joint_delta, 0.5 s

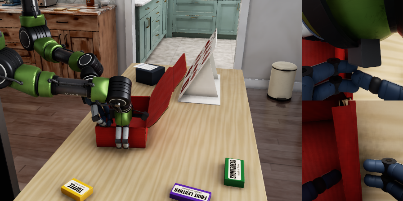R joints -7 8 76 39 -82 90, 498 -106 13, 0 -2 -100, 3 -100 2, 29, tips 0 -23 129, 12 22 130, -12 22 131. L joints -35 -5 92 54 -46 88, 440 -115 79, 39 -33 -86, -11 -94 31, 0, tips 0 7 123, 12 -2 130, -12 2 122. Torso joints 719. Base. Camera 669 -1037 600, -8 91 -41, 100 9 0

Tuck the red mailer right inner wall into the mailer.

R499498509499495505500t500500500i500500499m500500500 L526468577483452524500t500504504i500500500m500489509 B500500500
